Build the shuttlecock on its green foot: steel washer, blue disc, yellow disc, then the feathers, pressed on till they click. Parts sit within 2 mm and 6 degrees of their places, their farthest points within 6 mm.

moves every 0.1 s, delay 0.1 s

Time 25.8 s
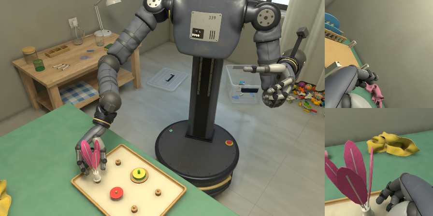C537 R446662380527575439408500461020t515523624i515571625m507544574r490540566l479539559e441634498 L563591396404496473473494596096t515512623i521394624m504394625r487393622l472396602e618659475

R503500493t500504500i500495500
R502500496t500504500i500495500
R501500498t500504500i500495500
Rt500504500i500495500
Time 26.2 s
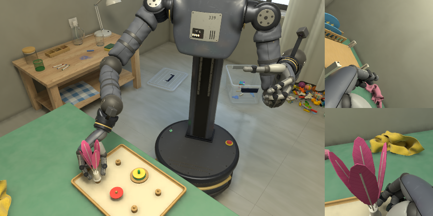C537 R447663376526575439408500461012t515527624i515565625m507544574r490540566l479539559e444634495 L563591396404496473473494596096t515512623i521394624m504394625r487393622l472396602e618659475

Rt499504500i500495500
Rt500504500i501495500
Rt500504500i501495500
Rt501505498i501494498
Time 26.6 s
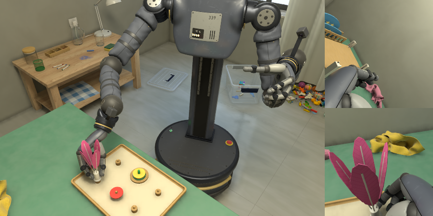C537 R447663376526575439408500461005t515532625i516560626m507544574r490540566l479539559e444634495 L563591396404496473473494596096t515512623i521394624m504394625r487393622l472396602e618659475

Rt501515495i502485494m500500497r500501498l500500498
Rt503525490i504476489r500500497
Rt503528489i505474488m500500497l501500497
Rm500500497r500500497
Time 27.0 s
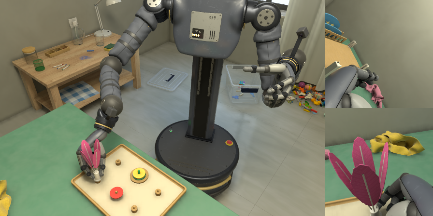C537 R447663376526575439408500461003t515533624i516558625m507544572r490540564l479539558e444634495 L563591396404496473473494596096t515512623i521394624m504394625r487393622l472396602e618659475

R500499500i504474487m500500497r500500497l501501498
R500495500m500500497r500500497l500500498e496496499
R501490500m500500497r500500497l500500498
R506486501
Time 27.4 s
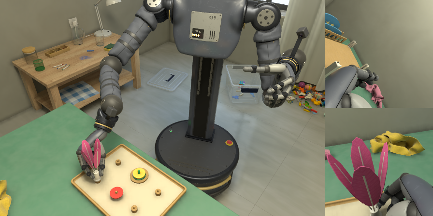C537 R447661376526574439408500461002t515534624i517558625m507544568r490540561l479540555e443632495 L563591396404496473473494596096t515512623i521394624m504394625r487393622l472396602e618660475

R513485502m500500497r500501497l500501498
R523487504
R531491505t505527489m500500497l500501498
R534496505
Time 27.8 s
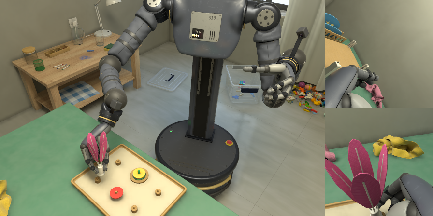C537 R453656377526575439408500461002t514534624i517558625m507544565r490540558l478540553e443633494 L563591396404496473473494596096t515512623i521394624m504394625r487393622l472396602e618659475

R533499505i504474488m500501498r500501499l500501499e509505496
R531500505
R527500505
R524501505t505527489r499502499
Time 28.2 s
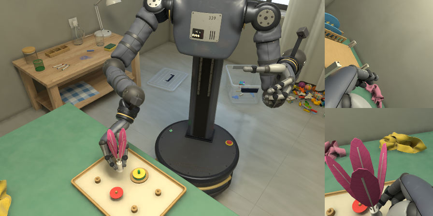C537 R468655380526574439408500461003t515533624i516558625m507545563r490541557l478542551e449636492 L563591396404496473473494596096t515512623i521394624m504394625r487393622l472396602e618660475

R521501504
R518502502
R514504502
R509505502
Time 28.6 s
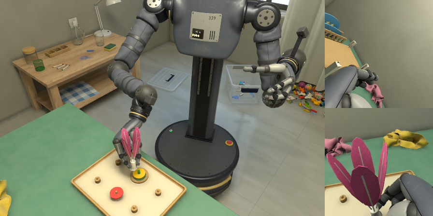C537 R477656381526575439408500461003t515533624i516558625m507545563r490543556l478542551e453638491 L563591396404496473473494596096t515512623i521394624m504394625r487393622l472396602e618660475

R505505501
R502503500
hold
hold
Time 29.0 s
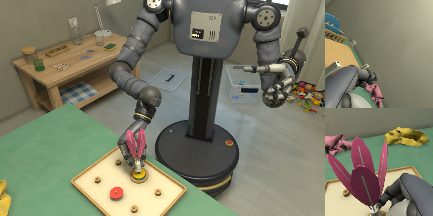C537 R479657381526575439408500461003t515533624i516558625m507545563r490543556l478542551e453639491 L563591396404496473473494596096t515512623i521394624m504394625r487393622l472396602e618660475

R500501501
R500503501500500499500
R500505500
R500506500
R501507500
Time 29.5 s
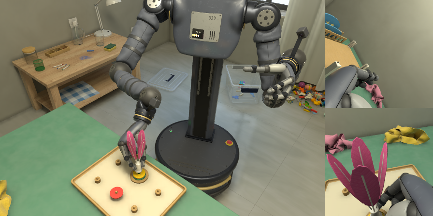C537 R479659381527574439408501461003t515533624i516558625m507545563r490543556l478542551e454639492 L563591396404496473473494596096t515512623i521394624m504394625r487393622l472396602e618660475

R500507500
R500506500e498499501
R500504500
hold
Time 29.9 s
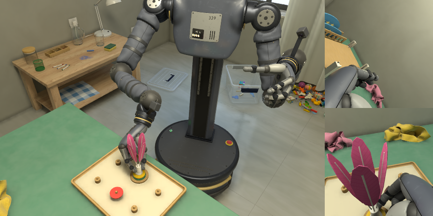C537 R479662381527574439408501461003t515533624i516558625m507545563r490543556l478542551e454640492 L563591396404496473473494596096t515512623i521394624m504394625r487393622l472396602e618659475

hold
R500505500
R500509500
R500511501
